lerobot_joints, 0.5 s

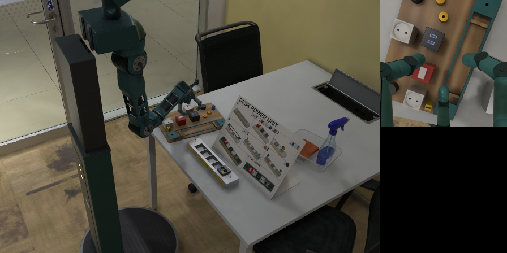R joints -19 0 113 35 -70 117, 455 191 129, 37 12 -92, -21 -96 -21, 61, tips 0 -39 152, 34 20 153, -34 19 152. Torso joints 723. Base. Camera -359 -1269 1323, 38 69 -62, 88 -47 2
{"j1.pos": -19.0, "j2.pos": 0.3, "j3.pos": 112.7, "j4.pos": 34.9, "j5.pos": -69.6, "j6.pos": 116.8, "grip.pos": 41, "thumb_x.pos": 0.0, "thumb_y.pos": -38.8, "thumb_z.pos": 152.3, "index_x.pos": 33.8, "index_y.pos": 19.5, "index_z.pos": 152.5, "middle_x.pos": -33.8, "middle_y.pos": 19.5, "middle_z.pos": 152.0, "t1.pos": 723.3, "forward.pos": 0.0, "left.pos": 0.0, "turn_left.pos": 0.0}

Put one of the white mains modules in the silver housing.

{"j1.pos": -28.6, "j2.pos": 27.1, "j3.pos": 77.2, "j4.pos": 33.9, "j5.pos": -76.5, "j6.pos": 121.8, "grip.pos": 41, "thumb_x.pos": 0.0, "thumb_y.pos": -38.2, "thumb_z.pos": 152.5, "index_x.pos": 33.8, "index_y.pos": 19.2, "index_z.pos": 151.9, "middle_x.pos": -33.9, "middle_y.pos": 19.8, "middle_z.pos": 151.9, "t1.pos": 723.3, "forward.pos": 0.0, "left.pos": 0.0, "turn_left.pos": 0.0}
